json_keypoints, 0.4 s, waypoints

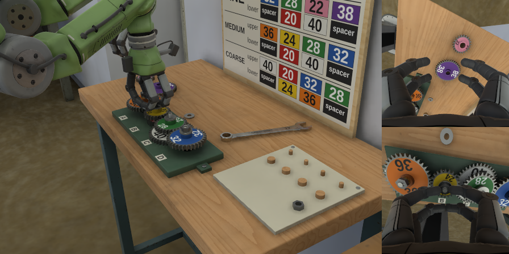R 399 -39 61, 0 0 -100, 17 -98 0, 12, tips 18 -14 130, 18 14 130, -18 7 126, -18 -7 127. L 479 240 106, 0 0 -100, 93 36 0, 55, tips 18 35 135, 18 -36 135, -18 -35 135, -18 35 135. Base. Camera 93 -864 466, 39 79 -47, 88 -47 -7
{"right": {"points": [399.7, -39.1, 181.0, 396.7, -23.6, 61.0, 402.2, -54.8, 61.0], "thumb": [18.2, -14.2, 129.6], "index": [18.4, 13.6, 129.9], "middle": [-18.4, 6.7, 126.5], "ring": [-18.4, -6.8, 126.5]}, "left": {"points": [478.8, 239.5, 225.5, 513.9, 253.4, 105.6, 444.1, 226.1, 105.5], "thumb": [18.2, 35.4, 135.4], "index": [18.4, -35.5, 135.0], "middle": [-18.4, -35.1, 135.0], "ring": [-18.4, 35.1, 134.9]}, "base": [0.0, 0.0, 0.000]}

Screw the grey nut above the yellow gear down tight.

{"right": {"points": [402.4, -25.7, 181.3, 407.6, -17.4, 61.3, 396.3, -33.9, 61.3], "thumb": [18.2, 1.3, 120.6], "index": [18.4, -9.4, 115.8], "middle": [-18.4, -7.6, 117.9], "ring": [-18.4, 7.4, 118.0]}, "left": {"points": [478.8, 239.8, 225.5, 513.9, 253.5, 105.6, 444.1, 226.2, 105.4], "thumb": [18.0, 35.2, 135.1], "index": [18.4, -36.0, 135.8], "middle": [-18.4, -35.4, 135.1], "ring": [-18.4, 34.9, 134.8]}}
